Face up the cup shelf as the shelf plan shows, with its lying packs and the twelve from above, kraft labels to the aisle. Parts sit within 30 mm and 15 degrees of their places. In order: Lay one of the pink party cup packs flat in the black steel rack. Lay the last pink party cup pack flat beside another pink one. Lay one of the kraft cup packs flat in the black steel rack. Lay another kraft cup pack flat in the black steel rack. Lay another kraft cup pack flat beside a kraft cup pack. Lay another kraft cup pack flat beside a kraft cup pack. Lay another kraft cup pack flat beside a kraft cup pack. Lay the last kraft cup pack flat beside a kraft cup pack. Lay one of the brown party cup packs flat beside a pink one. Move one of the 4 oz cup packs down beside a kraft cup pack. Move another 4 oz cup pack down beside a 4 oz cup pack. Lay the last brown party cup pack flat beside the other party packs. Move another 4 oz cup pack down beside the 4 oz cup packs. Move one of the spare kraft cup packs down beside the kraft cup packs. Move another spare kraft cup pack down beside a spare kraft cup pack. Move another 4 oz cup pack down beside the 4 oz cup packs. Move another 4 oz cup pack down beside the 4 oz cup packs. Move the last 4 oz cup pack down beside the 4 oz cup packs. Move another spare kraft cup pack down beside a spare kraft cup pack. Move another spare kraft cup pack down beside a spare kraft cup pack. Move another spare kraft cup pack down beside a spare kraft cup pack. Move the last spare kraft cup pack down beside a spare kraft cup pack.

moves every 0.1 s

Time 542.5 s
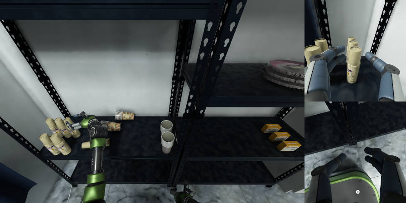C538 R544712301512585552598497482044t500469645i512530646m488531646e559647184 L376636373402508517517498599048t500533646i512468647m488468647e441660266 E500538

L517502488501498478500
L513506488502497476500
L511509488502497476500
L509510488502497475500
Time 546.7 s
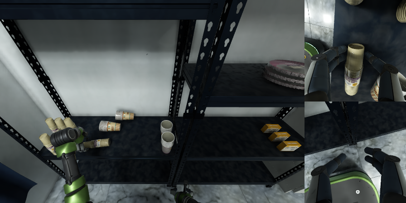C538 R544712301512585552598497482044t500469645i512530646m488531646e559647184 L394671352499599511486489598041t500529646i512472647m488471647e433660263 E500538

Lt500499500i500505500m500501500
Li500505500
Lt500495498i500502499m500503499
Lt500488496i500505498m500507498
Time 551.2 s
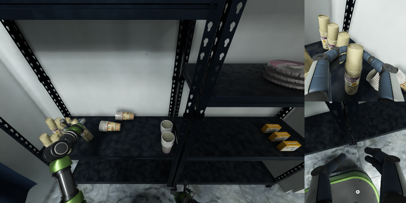C538 R544712301512585552598497482044t500469645i512530646m488531646e559647185 L384636368449535579577478559035t500525645i512474646m488472647e438663250 E500538

L502495511511512519500
L502497512511512519500
L502500511510512518500
L502502511510511517500
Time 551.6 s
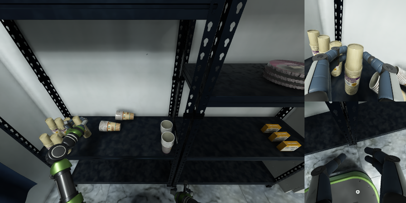C538 R544712301512585552598497482044t500469645i512530646m488531646e559647185 L384635372456515589588490546035t500525645i512474646m488472647e438663249 E500538

L503504509509509515500
L503506507508508513500
L502504504
L501502502503503505500
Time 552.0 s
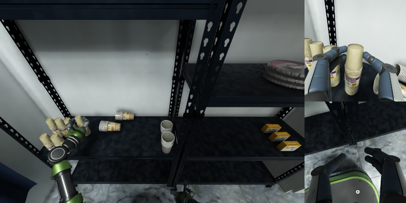C538 R544712301512585552598497482044t500469645i512530646m488531646e559647185 L385637374462502593593498538035t500525645i512474646m488472647e438663250 E500538

L501500501501501502500
hold
hold
L500499499
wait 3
L496504500500502500500
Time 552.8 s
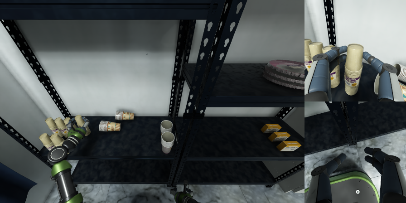C538 R544712301512585552598497482044t500469645i512530646m488531646e559647185 L385637375463501593593499537035t500525645i512474646m488472647e438663250 E500538

L492507499500503500500
L488509499500504501500t500487497i500512496m500514496
L488508499
L490508499500502500500
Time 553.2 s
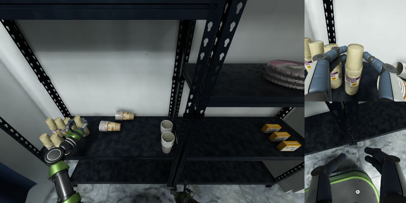C538 R544712301512585552598497482044t500469645i512530646m488531646e559647185 L382639375466501594594500534035t500526645i512475646m488473646e436662251 E500538

L492507499
L495507499
L498506499t500489497i500508498m500509498
Lt500496499i500503499m500503499
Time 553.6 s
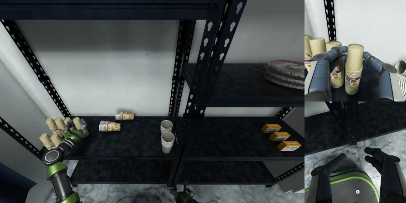C538 R544712301512585552598497482044t500469645i512530646m488531646e559647185 L380642374467501594594500533035t500526645i512475646m488473646e435662252 E500538

Lt500501500i500499500m500499500
Lt500502500i500498500m500498500
Lt500503500i500497500m500497500
L500499500t500504500i500496500m500496500
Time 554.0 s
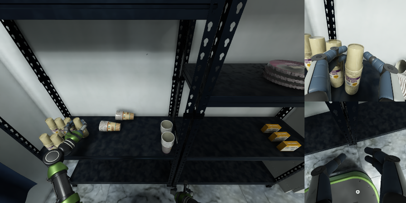C538 R544712301512585552598497482044t500469645i512530646m488531646e559647185 L380643374467501594594500533041t500529646i512472646m488470646e435662251 E500538

hold
Lt500503500m500499500
Li500498500
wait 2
L503493494
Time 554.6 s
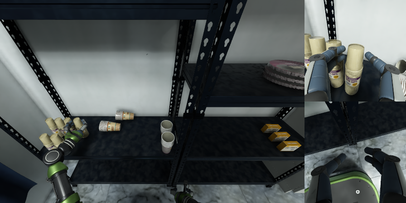C538 R544712301512585552598497482044t500469645i512530646m488531646e559647185 L380643375467501594594500533047t500533646i512469646m488468646e435662252 E500538

L505486487
L508479481i500499501
L511476478499499498500t500504500i500495501m500496501
L517480482497497493500t500513500i500487500m500487500
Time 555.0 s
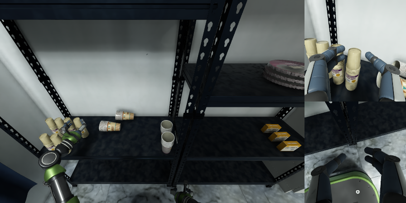C538 R544712301512585552598497482044t500469645i512530646m488531646e559647185 L383636369466502594594499534051t500534646i512466647m488467647e437663249 E500538

L521486487494495488500t500519500i500482500m500481500
L523494493493493484500
L520499497492492481500
L518504499492492480500
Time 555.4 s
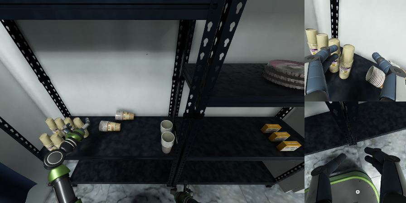C538 R544712301512585552598497482044t500469645i512530646m488531646e559647185 L389635366461517590590485542084t500551646i512450647m488450647e441664245 E500538

L515507501492492480500
L514509502492492480500
L514510503492492480500
L514511503492492479500
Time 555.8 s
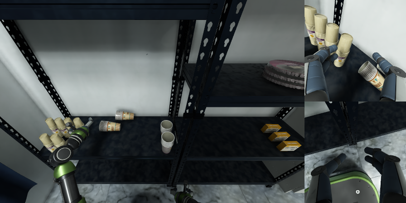C538 R544712301512585552598497482044t500469645i512530646m488531646e559647185 L394639367459535584580469552085t500552646i512450647m488449646e442664245 E500538

L514511504493492479500
L513511506493491479500
L514511508493491480500
L513512510492491480500
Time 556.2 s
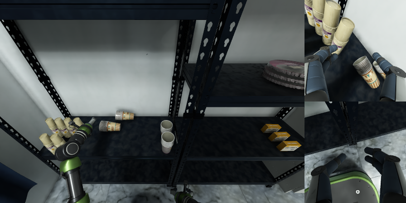C538 R544712301512585552598497482044t500469645i512530646m488531646e559647185 L399643369461552576565457563085t500552646i512450647m488449646e442663247 E500538

L514512510492491479500
L514512511493491479500
L514512511493491479500
L514512512493491480500
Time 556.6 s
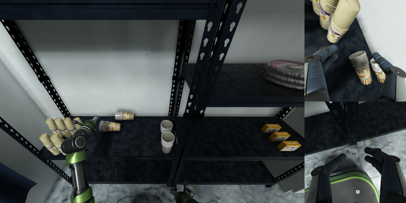C538 R544712301512585552598497482044t500469645i512530646m488531646e559647185 L403648373468567567546449573085t500552646i512450647m488449646e440663252 E500538

L515511513493490480500
L516511513493490480500
L516511513493490480500
L516510512493490481500
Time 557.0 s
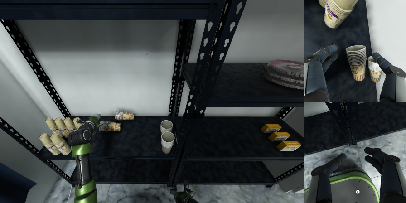C538 R544712301512585552598497482044t500469645i512530646m488531646e559647184 L409652377478578558525447581085t500552646i512450647m488449646e439661259 E500538

L516509512493490482500
L514507510494491484500
L511505508496493487500
L507502505498495492500
